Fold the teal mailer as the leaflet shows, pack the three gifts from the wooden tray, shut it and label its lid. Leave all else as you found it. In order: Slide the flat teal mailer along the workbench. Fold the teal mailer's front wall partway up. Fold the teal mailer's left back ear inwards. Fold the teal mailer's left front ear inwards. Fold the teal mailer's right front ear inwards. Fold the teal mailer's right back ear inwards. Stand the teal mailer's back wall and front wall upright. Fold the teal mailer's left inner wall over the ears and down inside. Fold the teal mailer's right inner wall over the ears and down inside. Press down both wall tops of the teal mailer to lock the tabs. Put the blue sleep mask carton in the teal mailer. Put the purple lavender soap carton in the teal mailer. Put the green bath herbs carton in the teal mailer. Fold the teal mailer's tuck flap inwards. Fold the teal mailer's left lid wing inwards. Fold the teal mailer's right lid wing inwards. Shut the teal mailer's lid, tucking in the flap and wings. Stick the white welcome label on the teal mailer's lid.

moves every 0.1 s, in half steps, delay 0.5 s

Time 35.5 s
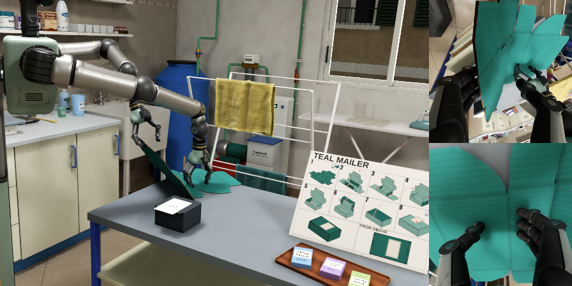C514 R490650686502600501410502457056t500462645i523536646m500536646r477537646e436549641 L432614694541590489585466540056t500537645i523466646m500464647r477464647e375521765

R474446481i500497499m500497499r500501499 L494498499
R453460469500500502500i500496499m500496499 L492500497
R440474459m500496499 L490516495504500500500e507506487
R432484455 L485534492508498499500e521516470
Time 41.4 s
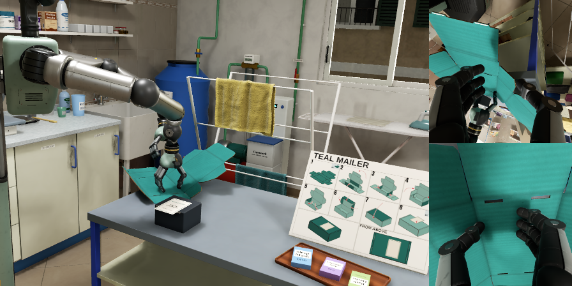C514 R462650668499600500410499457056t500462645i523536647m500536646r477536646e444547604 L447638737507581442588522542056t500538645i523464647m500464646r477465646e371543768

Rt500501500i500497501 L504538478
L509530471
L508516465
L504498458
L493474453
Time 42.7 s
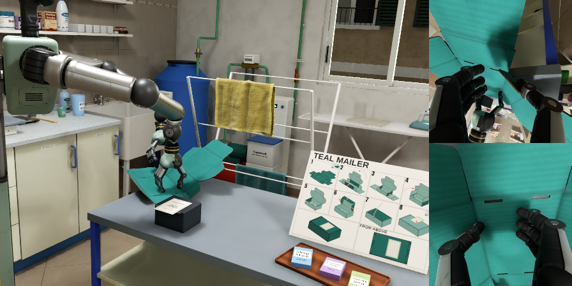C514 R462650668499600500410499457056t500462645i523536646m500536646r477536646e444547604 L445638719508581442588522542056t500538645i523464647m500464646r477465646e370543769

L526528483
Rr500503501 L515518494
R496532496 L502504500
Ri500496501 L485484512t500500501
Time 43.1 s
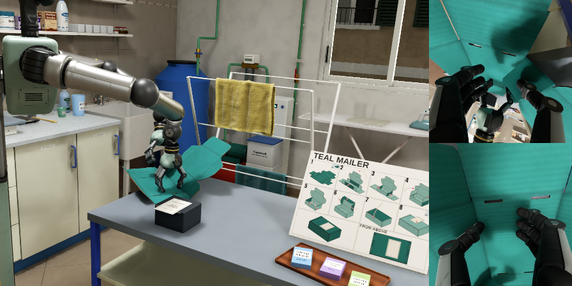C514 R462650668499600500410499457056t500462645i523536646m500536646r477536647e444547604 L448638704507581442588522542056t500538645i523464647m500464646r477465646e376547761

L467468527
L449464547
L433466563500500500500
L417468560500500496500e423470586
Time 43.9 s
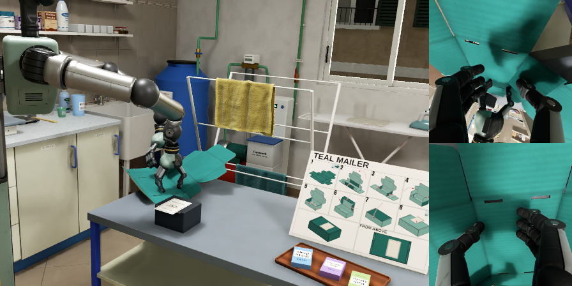C514 R462650668499600500410499457056t500462645i523536646m500536646r477536646e444547604 L444636708508581442588522542056t500537646i523464647m500464646r477465646e369544771

L398514479505502492500
Rm500502502r500503502 L397524463503500492500e433510525
L404524460503500494500e442514518
L421518466503500494500e450516513
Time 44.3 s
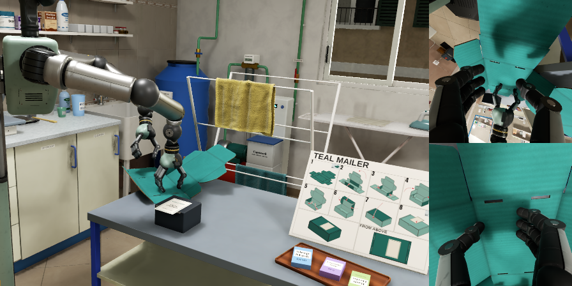C514 R462650668499600500410499457056t500462645i523536646m500536646r477536646e444547604 L423631719513582444589515543055t500537645i523464647m500464646r477465646e348539788

L444514476502500496500e463516508
L471508487e483506504
hold
hold
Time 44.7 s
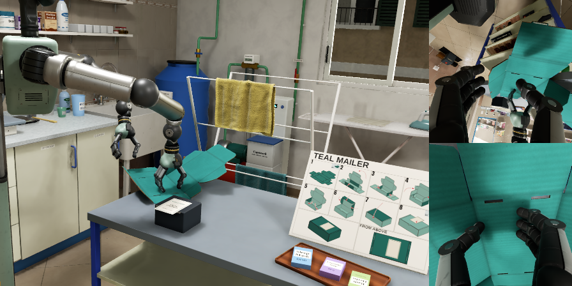C514 R462650668499600500410499457056t500462645i523536647m500536647r477536647e444547604 L401634715518583447590508543056t500537645i523464647m500464646r477465646e332542794

hold
R497532494m500502501 L501518494
L501534490
R497532492 L506540483
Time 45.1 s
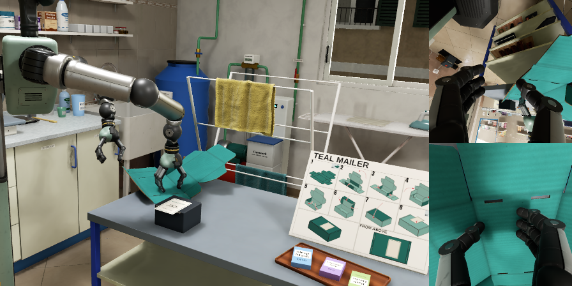C514 R462650668499600500410499457056t500462645i523536647m500536647r477536647e444547604 L390637711520583448590505543056t500537645i523464647m500464646r477465646e327543795

Rr500504501 L511534473
L521518470
L531500471
Rt500502500 L549480477
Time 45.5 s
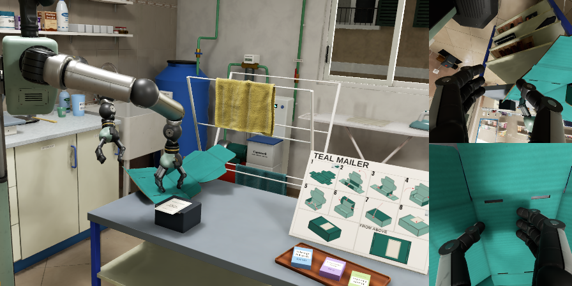C514 R462650668499600500410499457056t500462645i523536647m500536647r477536647e444547604 L390640710520583448590505543056t500537645i523464647m500464646r477465646e329546794

L562468482
L571470477e559484478
Rr500504501 L570480469t500501501e561492472
L565492457e564502465
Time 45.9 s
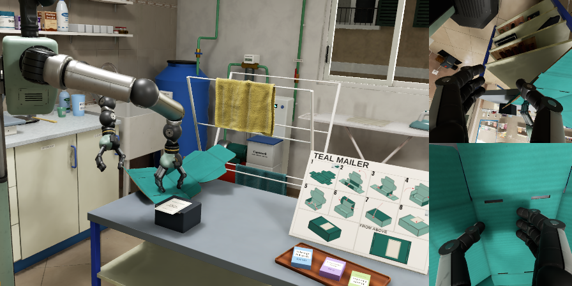C514 R462650668499600500410499457056t500463645i523536647m500536647r477536647e444547604 L394645705520583448590505543055t500537645i523464647m500464646r477465646e335550791

L550506445e561514460
L531520435e553522459
L513528433t500501500
L497528447
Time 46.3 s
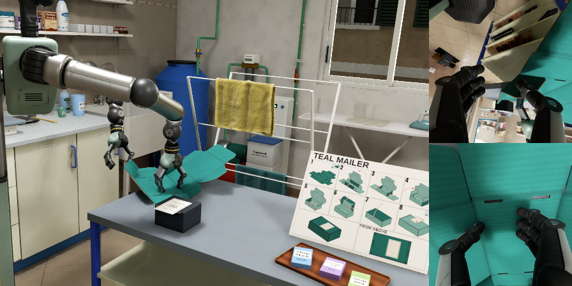C514 R462650668499600500410499457056t500462645i523536647m500536647r477536647e444547604 L406640701520583448590505543055t500537645i523464647m500464646r477465646e347547787

L490524463
L492512481t500501500
L499504494
L513502493502502504500
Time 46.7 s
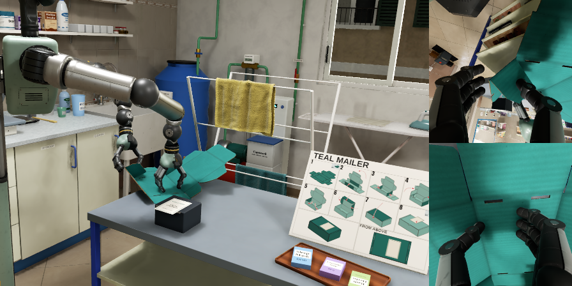C514 R462650668499600500410499457056t500462645i523536647m500536647r477536647e444547604 L415642689520583448590505543056t500537645i523464647m500464646r477465646e358551778

L527502489503502510500
Rm500503501 L542500484504502517500
L550502481506504519500
L554502480508504521500t500499500
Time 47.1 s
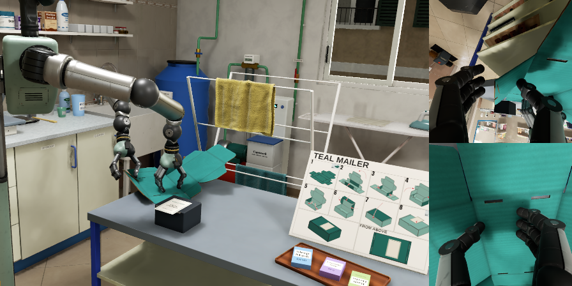C514 R462650668499600500410499457056t500462645i523536647m500536647r477536647e444547604 L414645682520583448590505543057t500539645i523464647m500464646r477465646e360555776

L554500480508502521500
L554500480508502521500r500501501
Ri500495501 L554500482508504519500
L546504485506504517500
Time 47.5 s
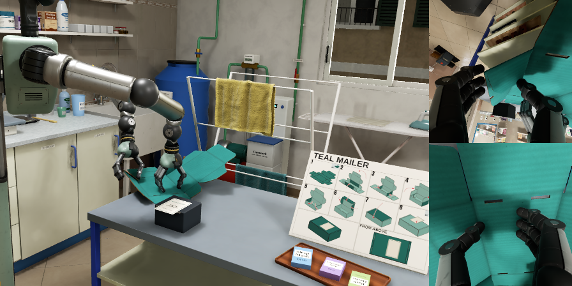C514 R462650668499600500410499457056t500462645i523536647m500536647r477536647e444547604 L420645680512586450590512542057t500539645i523464647m500464646r477464646e369553767

L535510488507502513500
L521516492503500506500r500503500
L510520497m500501500r500504500
L502524500
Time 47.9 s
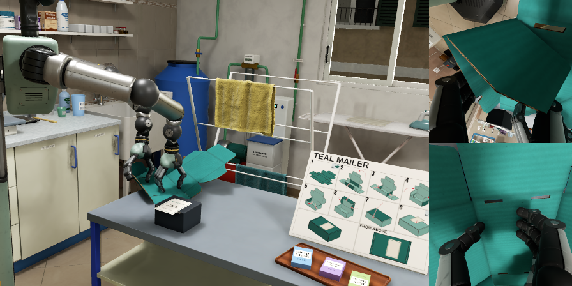C514 R462650668499600500410500457056t500462645i523536647m500536647r477536647e444547604 L431646675497589455588524541057t500538645i523464647m500464646r477462647e382550750

L498528500r500506499
Ri500496500r500505501 L498526500502500502500t500505501i500501500
Rt500502499 Lt500507501m500502500r500507499
Lt500508502r500508499
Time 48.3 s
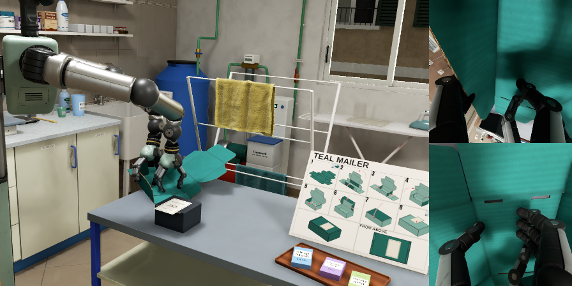C514 R462650668499600500410500457056t500462645i523536646m500536646r477536647e444547604 L437646673490590457587529540055t500535645i523464647m500463646r477461647e386550740

Lt500509502
R499528494i500496501 L494526499t500510502i500502500r500509499
R499512494t500502500 L494530499t500511502
R499492492m500504501 L492534501t500512503m500503500r500510499
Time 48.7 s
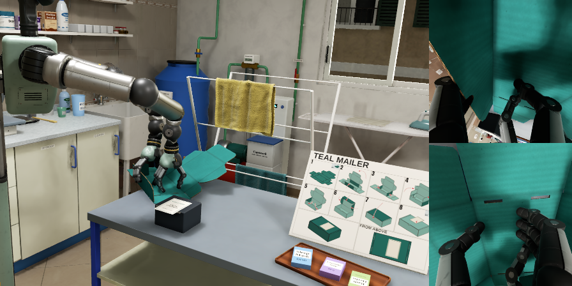C514 R462650668500600500410500457056t500462645i523536646m500536646r477536646e444547604 L438647673491590458587528541052t500533643i523463647m500463646r477461647e387550739

R499462490t500500501m500505501r500505501 Lt500514503i500502500
R500434484506500499500i500501500m500501500r500501500e506454462 Lt500515504r500511500
R495424455523502514500t500499500i500503499m500498499r500497499e495450399 Lt500517504
R490428425541502530500t500499500i500504500r500496499 Lt500518504r500512500
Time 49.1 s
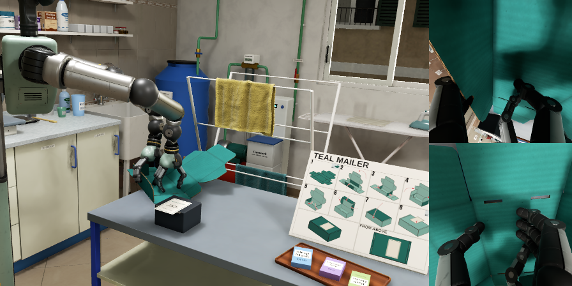C514 R462650667500600500410500457054t500463644i523535646m500535646r477536647e444547604 L438647673491590458587527541052t500532643i523463646m500463646r477461646e387550739

R489448398545502535500 Lt500519503i500502500
R488468384543502533500m500499500 Lt500519503r500512499
R487490380535500528500 Lt500520502i500501500
R485502380530502523500 Lt500521502i500499500
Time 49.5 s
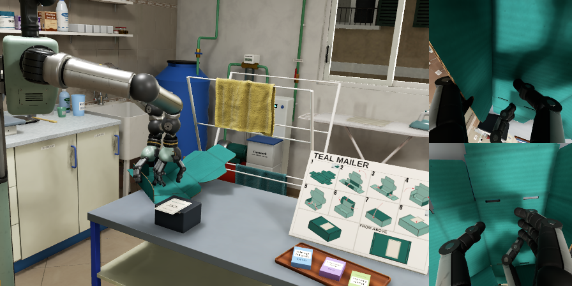C514 R461638663497600508409500458058t500463645i523533647m500538647r477539647e444539592 L438647674492590458587527541051t500532644i523464646m500464647r477462647e386550740

R463510394520502516500 Lt500522502
R439514413513502509500
R434514441507500507500 Lt500523502
R441512464 Lt500523502
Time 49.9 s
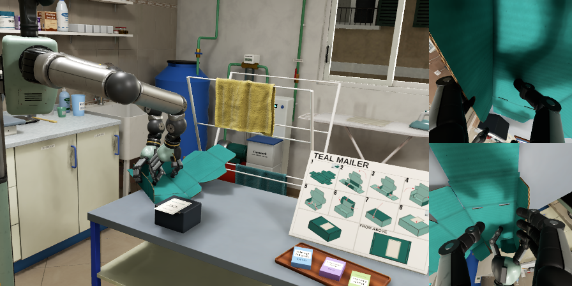C514 R458630639476590537410493458056t500463645i523536647m500536646r477537646e432538559 L438647673492591459587526541051t500533644i523465647m500465647r477464647e386550741

R467506486 Lt500523502m500499500
Lt500523502
Lt500524502
R502502500
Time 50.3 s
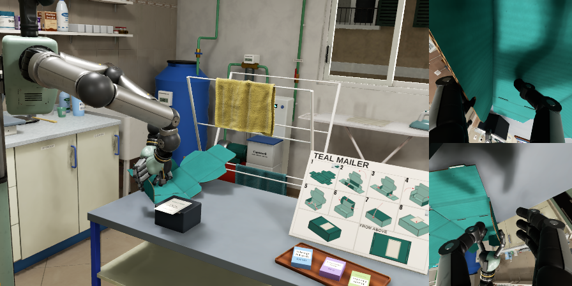C514 R446632620469582547410490458056t500463645i523536647m500536647r477537646e419537543 L438647673492591459587526541051t500534644i523465646m500465647r477464647e386550741

hold
hold
Lt500525502
R504502500
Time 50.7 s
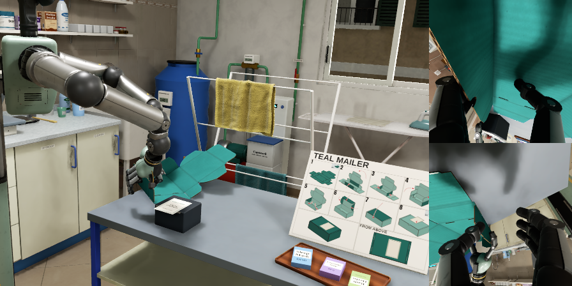C514 R442633618468582547410490457056t500463645i523536647m500536647r477537646e416537540 L438647673492591459587526541052t500534644i523464646m500465646r477465647e386550741

Lr500509498
R502502502 L494536503t500525501
Lr500508498
Lr500508499
Lr500507499
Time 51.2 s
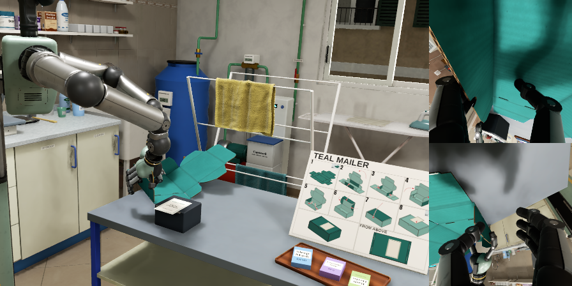C514 R442633618468582547410490457056t500463645i523536647m500536647r477537646e416537540 L438647673492591459587526541052t500534644i523464646m500465646r477465647e386550741

R502508502 L492534503
R503524508 L487534505
R500534516 L485532506t500525501r500507500
R495534526 Lr500506500
R493528531
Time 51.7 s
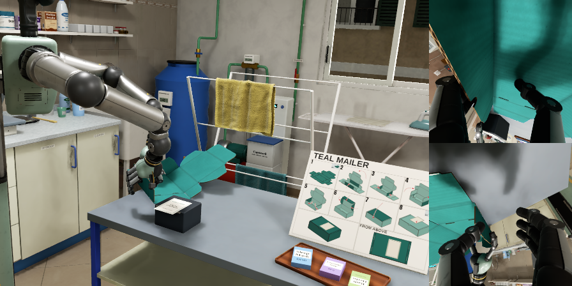C514 R442633618468582547410490457056t500463645i523536647m500536647r477537646e416537540 L438647673492591459587526541052t500534644i523464646m500465646r477465646e386550741

R496516540e518506520
R509508547e527504529 Lt500522502
R530504557 Lr500505500
R537508564 Lt500521502
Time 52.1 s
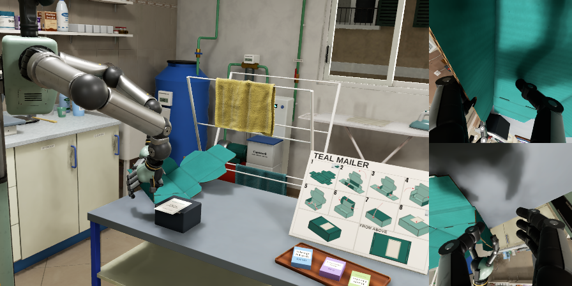C514 R442639621468582547410489457056t500463645i523536647m500536647r477537646e419540543 L437647673493591459588526541055t500537644i523464646m500465646r477465646e386550742

R531514570 Lt500520502
R515518572 Lt500520502r500504499
R492518572 L489534507t500520502
R471516565 Lt500520502r500504499
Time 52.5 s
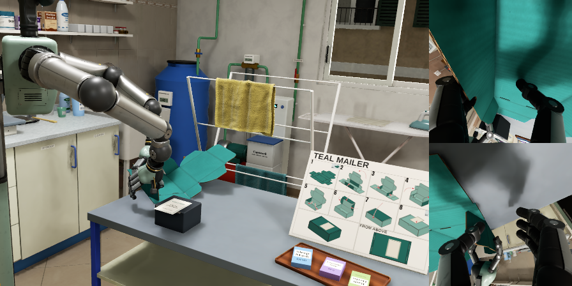C514 R444642631468582547410490458056t500463645i523536647m500536647r477537646e425542549 L437647673493591459588525541055t500537644i523464646m500465646r477466647e386550742

R450510553t500498500 Lt500520502
R442506536 Lt500519502
R448504517
R465502506
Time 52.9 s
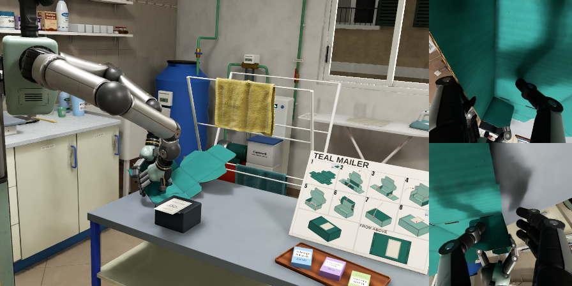C514 R447645646468582547410489457056t500463645i523536647m500536647r477537646e432546560 L437647673493591458588525541054t500536644i523464646m500465646r477465647e386550742

R484500502500500500500
R510498499 Lt500518502
R539496492t500501500
R563490474498500498500
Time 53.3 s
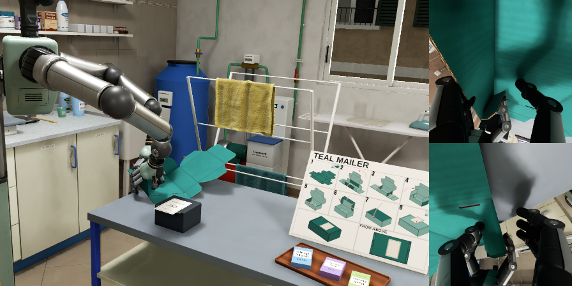C514 R436647654468582547410490458057t500462645i523536647m500536647r477537646e432549562 L437647673493591459588525541054t500536644i523464646m500465646r477464647e386550742

R574482445492500497500
R580472432488498497500e506468499 Lt500517502
R585460441484498498500t500501500e520462518
R594460464484498502500
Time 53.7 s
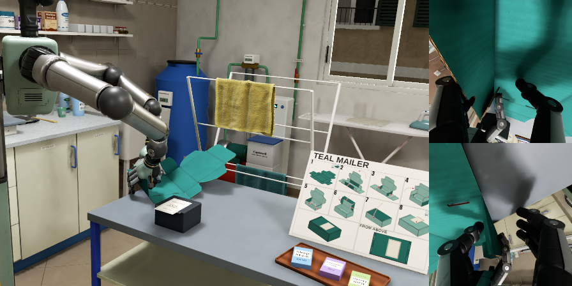C514 R438647653468582547410490458058t500461645i523536647m500536647r477537646e432549562 L437647673493591459588525541054t500536644i523464646m500465646r477464647e386550742

R606476487491498507500
R612490502499500512500e549490612
R601504511503502512500e543492627 Lt500516502
R589512511503502508500e532502632
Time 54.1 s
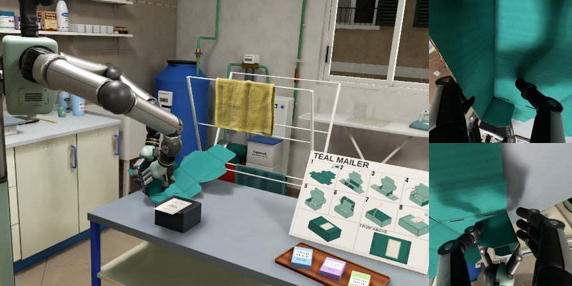C514 R455640640470586541410488458057t500462645i523536647m500536647r477537647e433542562 L437647673493591459588525541054t500536644i523464646m500465646r477464647e386550742

R582516509503502506500e516520632
R576512508506502505500e503550629
R555506508504502502500e490564597 Lr500506499
R527502507e491542551
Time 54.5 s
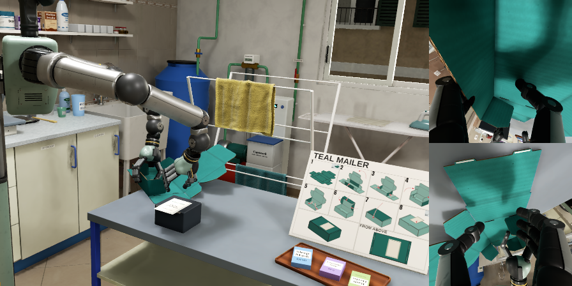C514 R477638639463584539411480458057t500462645i523536647m500536647r477537646e443539583 L437647673493591459588525541053t500536644i523464646m500465646r477463647e386550742

R506502503500500500500e495516514
Lr500507499
hold
R500506502
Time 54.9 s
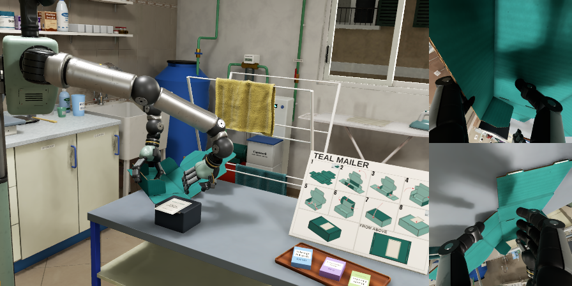C514 R492640641459581542412478458057t500462645i523536647m500536647r477537646e444548609 L437647673493591459588525541053t500535644i523464646m500465646r477463647e386550742

R495522508 L485534506
R490534515
R486536523 Lr500507500
R481526528 Lt500516502
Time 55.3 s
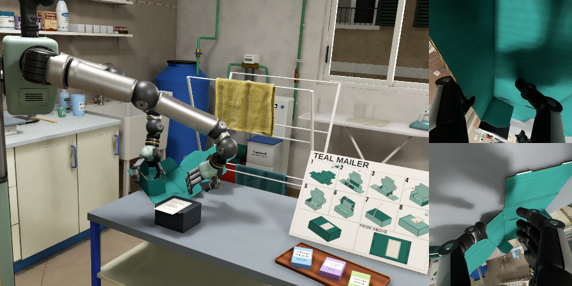C514 R493640641459581543412478458057t500462645i523536647m500536647r477537646e444549611 L437647673493591459588525541053t500536644i523464646m500465646r477464646e386550742

R475508530500502500500
R469486527500502502500
R458464520500500504500
R446452518495500510500 Lr500507499
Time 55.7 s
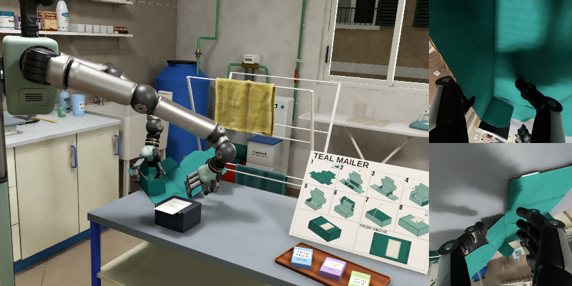C514 R492646644459581542412478458057t500462645i523536647m500536647r477537646e442554613 L437647673493591459588525541054t500536644i523464646m500465646r477464646e386550742

R443450526492500515500
R443462540492498519500 L485534506
R448480553492498515500t500501500 Lt500515501
R453500561
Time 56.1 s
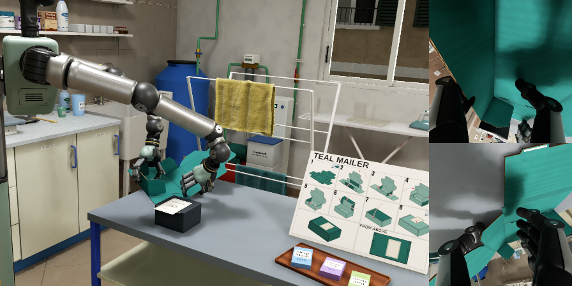C514 R485644650459580543412476459057t500462645i523536647m500536647r477537646e444548607 L437647673493591458588525541054t500536644i523464646m500465646r477464647e386550742

R463522561505500494500 Lr500506499
R476536554507500487500 L485534506
R490534539507500489500 Lt500514502
R499526526505500492500
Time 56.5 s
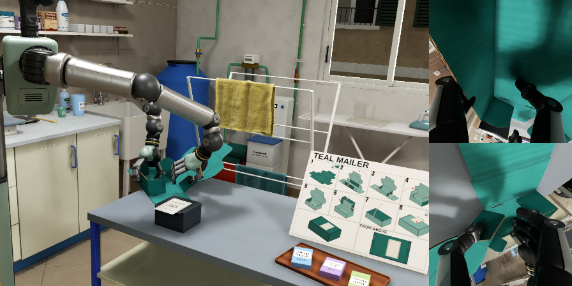C514 R473636657450578538415465460057t500462645i523536647m500536647r477537646e445542605 L437647673493591458588525541054t500536644i523464646m500465646r477464647e385550743

R503514514 Lt500513503
R504496500498500504500
R506476483493500513500
R512462465490500521500t500499501
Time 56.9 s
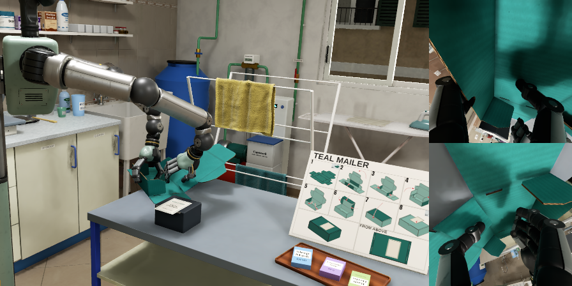C514 R468642668455579541413471459056t500463645i523536647m500536647r477537646e444547602 L437647673493591458588525541055t500537643i523464646m500465646r477465647e385550743

R522460446490500523500t500498501 Lr500506499
R531464431498502516500
R535482419520506502500t500499500e502506462
R527510412537506492500e497524409 Lr500506499
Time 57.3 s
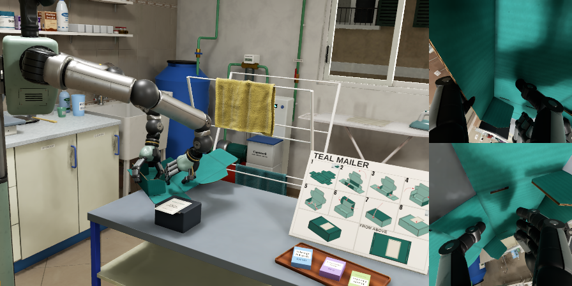C514 R469641668452579539414468460055t500464645i523536647m500536647r477537646e445546606 L437647673493591458588525541054t500536644i523464646m500465646r477464647e385550743

R507534434543492488500e493536433 Lt500514503
R485544466539478488500e490542481
R477542492529474491500e491540509
R482530502521478494500e493530513
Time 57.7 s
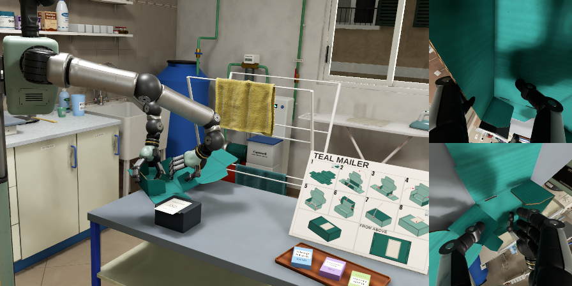C514 R475634654445572542417460460057t500462646i523536647m500536647r477536646e445544610 L437647673493591458588525540054t500536644i523464646m500465646r477464647e386550742

R490516501
hold
R500500498500500500500
hold
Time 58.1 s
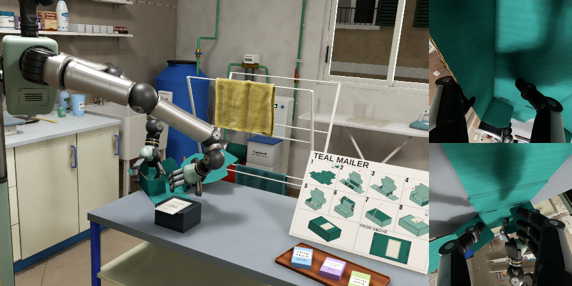C514 R474642645445563555421481442057t500462645i523536647m500536647r477536646e443552602 L437647673494591459588525541054t500536644i523464646m500465646r477464646e385550743

hold
hold
R498500502
R498500504
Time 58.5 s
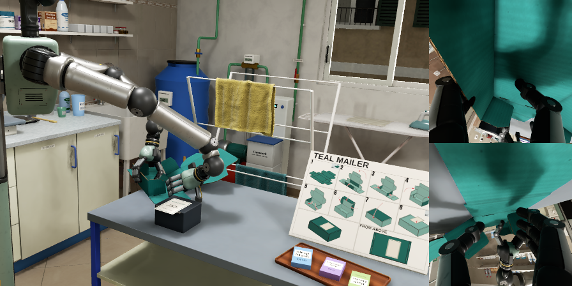C514 R473644645443561555424484437057t500462645i523536647m500536647r477536646e443554603 L437647673494591459588525541053t500535644i523464646m500465646r477464646e385550743

hold
hold
hold
Rt500496501i500505501m500504501r500504501
R500498502t500478501i500522501m500521501r500521501
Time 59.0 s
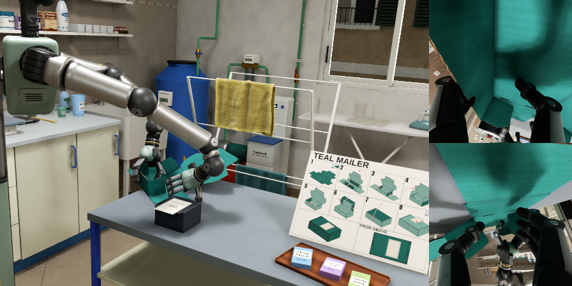C514 R472644645442561555424484437057t500462645i523536647m500536647r477536646e443554603 L437647673494591459588525541053t500535644i523464646m500465646r477464646e385550743

Rt500455493i500543495m500542496r500542496 Lt500515502
Rt500444482i500554485m500554486r500554486 Lr500507500
R498500502t500452479i500542484m500544484r500544484
Rt500470482i500528484m500529484r500529484
Ri500514490m500514490r500514490
hold
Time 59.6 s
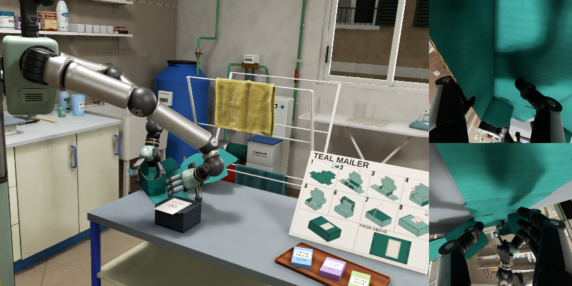C514 R473644645443561555424484437077t500452647i523548649m500547648r477547648e443554603 L437647673494591459588525541053t500535644i523464646m500465646r477464646e385550743

Rt500495496 Lr500506499
Rt500496496
R499506506
R501516514 L483536506
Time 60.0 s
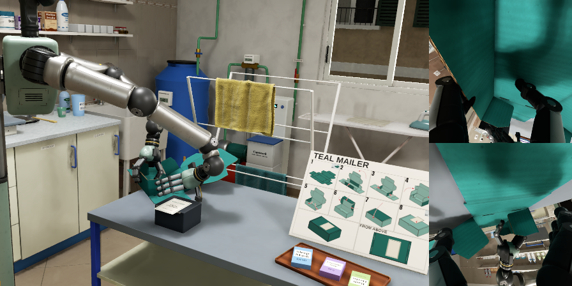C514 R472644645442561555424484437126t500403630i523597632m500598632r477598632e443554603 L437647673494591459588525541054t500536644i523464646m500465646r477464647e385550743

R499524524
R498526534
R494520538
R488508537
